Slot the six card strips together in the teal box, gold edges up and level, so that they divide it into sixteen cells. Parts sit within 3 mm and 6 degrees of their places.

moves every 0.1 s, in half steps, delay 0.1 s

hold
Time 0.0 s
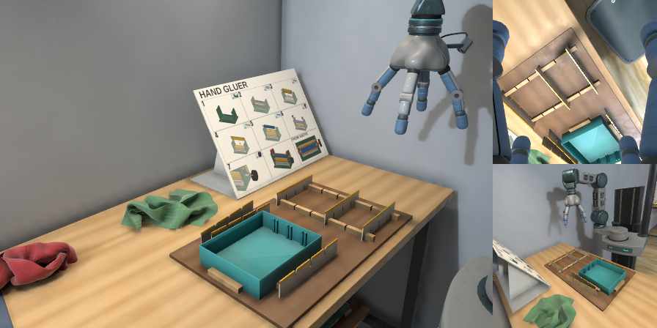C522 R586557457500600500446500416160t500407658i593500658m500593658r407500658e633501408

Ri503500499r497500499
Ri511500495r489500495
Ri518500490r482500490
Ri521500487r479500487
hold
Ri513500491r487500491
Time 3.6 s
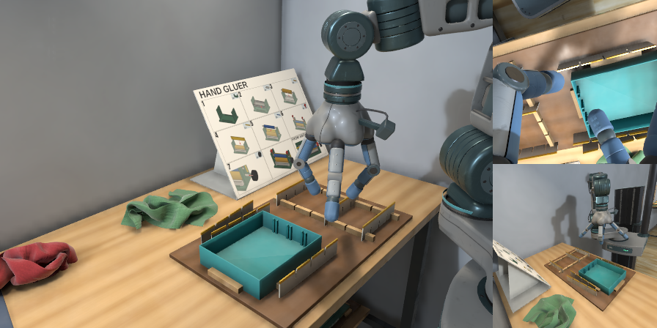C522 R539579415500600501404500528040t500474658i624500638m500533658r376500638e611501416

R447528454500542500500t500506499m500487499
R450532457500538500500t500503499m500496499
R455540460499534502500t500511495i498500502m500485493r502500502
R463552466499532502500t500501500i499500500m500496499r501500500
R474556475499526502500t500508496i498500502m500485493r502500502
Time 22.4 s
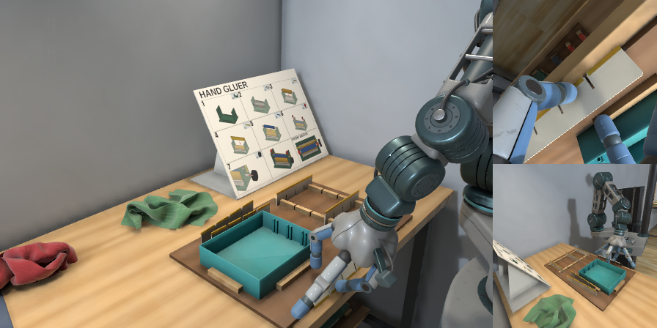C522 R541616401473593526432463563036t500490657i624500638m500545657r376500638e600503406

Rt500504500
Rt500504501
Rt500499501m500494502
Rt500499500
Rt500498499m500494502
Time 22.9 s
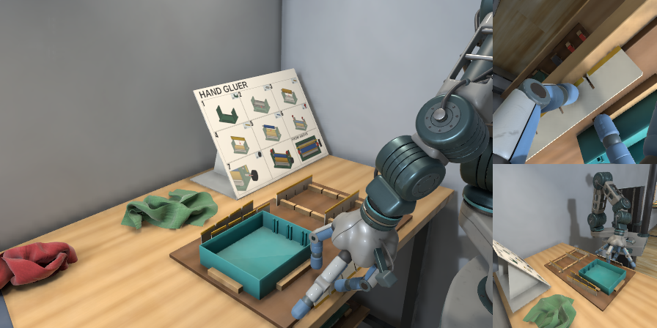C522 R541616400473593525432463563033t500491658i624500638m500543658r376500638e600503406

Rm500494502
Rt500499498m500493501
Rt500500499m500492500
Rm500490499
Rt500502501m500489499
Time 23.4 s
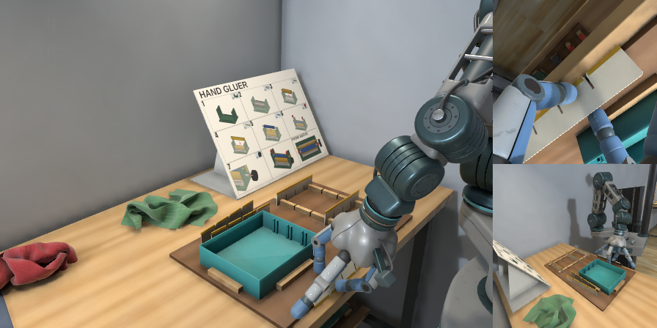C522 R541616401473593525432463563025t500489656i624500638m500533660r376500638e600503406

Rt500503502m500489498
Rt500504502m500489498
Rt500503502
hold
Rt500501499
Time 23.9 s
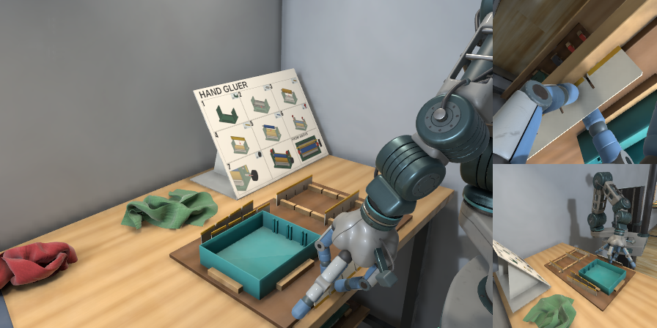C522 R541616400473593525432463563008t500492659i624500638m500519658r376500638e600503406

Rt500497498
R498502503498500499500t500491500
R496500505492502491500t500491499
R496496505482502481500t500492498
R494492505475500476500t500500498
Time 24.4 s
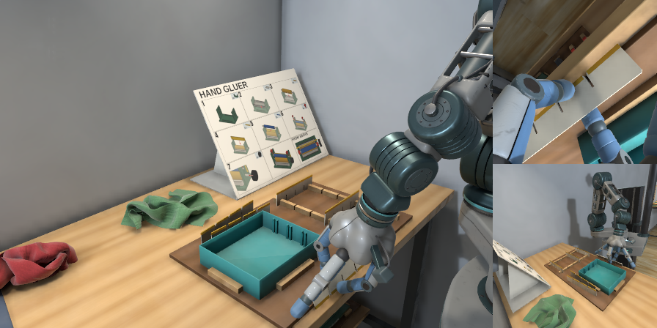C522 R541616401478595522431469565014t500485658i624500638m500518658r376500638e600503407

R494490505475500476500t500506499
R494490505477500475500t500507501
R494492505478500476500t500505501
R495496504485500486500
R499498502
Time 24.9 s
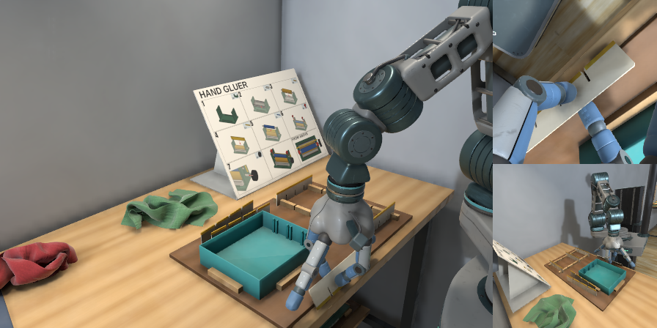C522 R539614402499600501427498569009t500490658i624500638m500518658r376500638e596503412

hold
hold
hold
hold
hold
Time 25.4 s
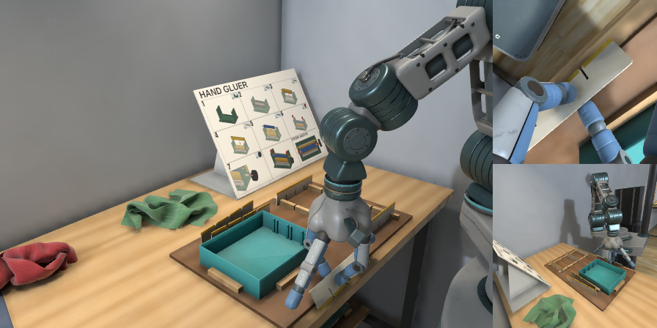C522 R540613402499600500427499569009t500490658i624500638m500518658r376500638e596504412

hold
Rt500504498m500496500
Rm500492499
Rm500491498
Rm500490498
